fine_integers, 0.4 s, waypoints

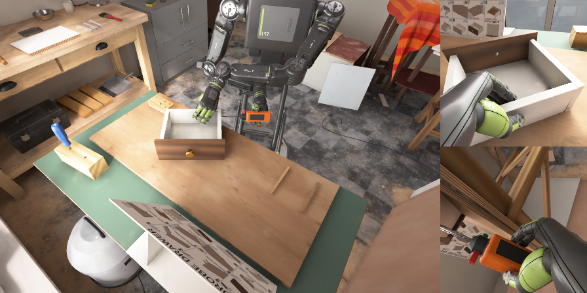R 402 -20 883, 89 4 45, 44 16 -88, 35, tips 10 22 124, 22 71 125, 4 72 125, -10 43 56, -22 42 51. L 467 -284 898, 17 -53 -83, -98 -21 -6, 8, tips 16 -36 124, 20 -60 126, 4 -60 125, -12 -82 123, -30 -88 110. Base. Camera 1245 -4 1594, -65 -14 -74, -22 97 1
40224,-2037,88307,-7975,8766,-12303,3526,986,2153,12364,2245,7136,12482,390,7222,12484,-1048,4307,5581,-2203,4201,5071,46726,-28411,89821,21136,-17320,6941,843,1621,-3626,12395,1991,-5968,12621,352,-5968,12536,-1218,-8245,12251,-2951,-8810,10972,0,0,0

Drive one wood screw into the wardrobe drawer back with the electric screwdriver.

40633,-2894,88503,-7948,8630,-12532,2053,2018,6749,10268,2132,4821,11751,486,4910,11583,-1016,4279,5574,-2146,4157,5090,47243,-27344,89178,21430,-17225,6762,0,2005,-7830,9866,1942,-3472,11445,442,-4628,11925,-1223,-8264,12253,-2964,-8822,10990,-10,2,1
